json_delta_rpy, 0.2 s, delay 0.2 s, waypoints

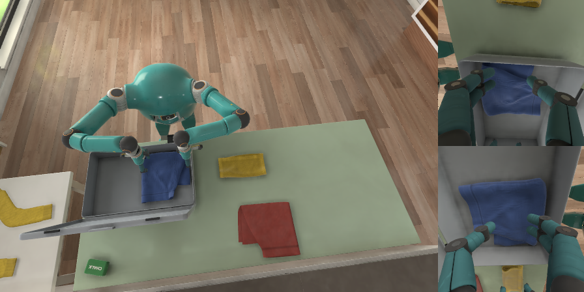R 460 -96 187, 0 1 -100, -100 -1 0, 53, tips 0 -36 146, 12 35 147, -12 35 147. L 457 127 186, 0 1 -100, 100 2 0, 54, tips 0 36 146, 12 -35 147, -12 -35 147. Base. Camera 893 237 1269, -41 5 -91, 11 99 0

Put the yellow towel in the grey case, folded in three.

{"right": {"position": {"x": -1.4, "y": 0.4, "z": -0.6}, "rotation": {"roll": -0.3, "pitch": -0.5, "yaw": 0.3}, "thumb": {"thumb_x": 0.0, "thumb_y": -0.3, "thumb_z": 0.0}, "index": {"index_x": 0.0, "index_y": 0.3, "index_z": 0.0}, "middle": {"middle_x": 0.0, "middle_y": 0.3, "middle_z": 0.0}}, "left": {"position": {"x": -1.0, "y": -0.6, "z": -0.4}, "grip": 0.42, "thumb": {"thumb_x": 0.0, "thumb_y": 0.3, "thumb_z": 0.0}, "index": {"index_x": 0.0, "index_y": -0.3, "index_z": 0.0}, "middle": {"middle_x": 0.0, "middle_y": -0.3, "middle_z": 0.0}}, "base": {"forward": 1.0, "left": 46.4, "turn_left": 0.1}}
